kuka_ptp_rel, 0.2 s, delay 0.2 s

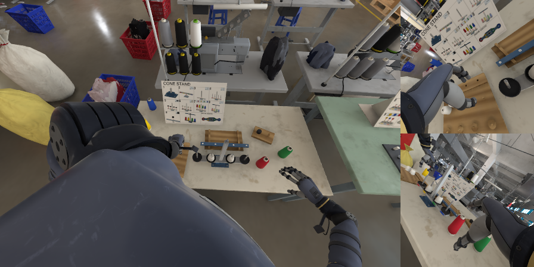R joints 19 19 -14 48 104 -74 -110, 493 -153 167, 12 59 -80, 20 77 60, 96, tips 15 -12 123, 21 106 124, 4 106 125, -13 107 122, -28 104 102. L joints -38 33 -9 116 -20 -61 83, 265 359 150, 0 0 -100, -72 -69 0, 51, tips 15 -14 124, 24 -80 126, 6 -79 125, -10 -40 66, -21 -40 60. Torso joints 935. Base. Head 44 60. Camera 98 46 889, 36 35 -87, 70 -72 0

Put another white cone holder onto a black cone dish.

R: PTP_REL {A1 0.12, A2 -0.09, A3 -0.03, A4 -0.32, A5 -0.02, A6 0.00, A7 -0.18}
L: PTP_REL {A1 -2.36, A2 -0.57, A3 3.79, A4 -4.09, A5 0.25, A6 2.59, A7 4.81}
SET_torso({t1 0.8})
